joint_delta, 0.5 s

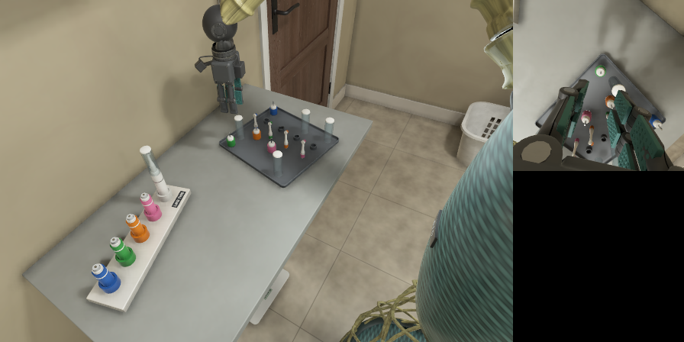R joints 136 28 19 100 -46 -49 17, 768 -298 175, 0 0 -100, 19 -98 0, 39. Torso joints 664. Base. Camera 290 367 724, 37 -59 -72, -88 -46 -7

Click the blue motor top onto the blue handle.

R508591442493451501431500 B500500500
